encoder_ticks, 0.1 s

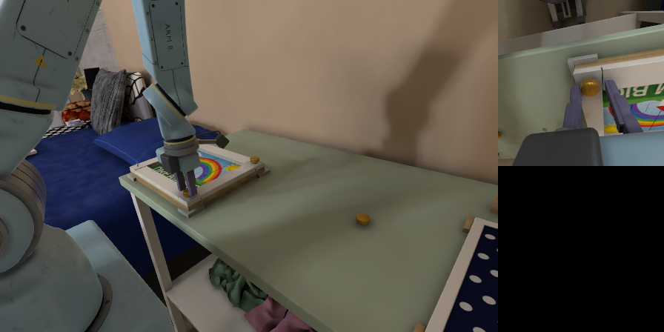R joints 12 30 36 142 -61 25 -115, 360 98 55, 0 0 -100, -5 100 0, 30. Torso joints 473. Base. Camera 106 -381 341, 60 67 -42, 71 -70 -10
2183,2388,2462,3667,1349,2332,738,30,473,0,0,2048

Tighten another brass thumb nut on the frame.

2184,2389,2464,3667,1348,2332,730,30,473,0,0,2048
